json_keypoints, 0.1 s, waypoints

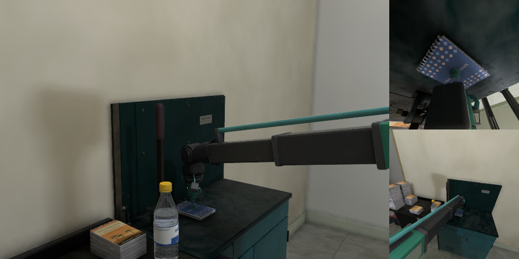R 859 408 21, 0 0 -100, 0 -100 0, 0. Camera -194 727 475, 94 -29 -16, -29 -96 0
{"arm": {"points": [859.1, 408.4, 141.0, 858.9, 418.5, 21.0, 858.9, 398.5, 21.0]}}

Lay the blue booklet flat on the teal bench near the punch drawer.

{"arm": {"points": [858.8, 409.0, 129.9, 858.5, 419.1, 9.9, 858.5, 399.1, 9.9]}}
